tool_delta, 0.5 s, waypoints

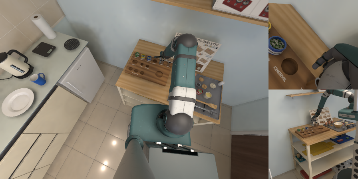R 268 846 689, -2 100 -2, 18 2 98, 46, tips 15 5 124, 15 88 125, 6 44 74. Base. Camera 1814, 0 92 39, 100 0 0

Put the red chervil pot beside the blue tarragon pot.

R330403470498500533500t500500500i500500500m500500500 B500500500
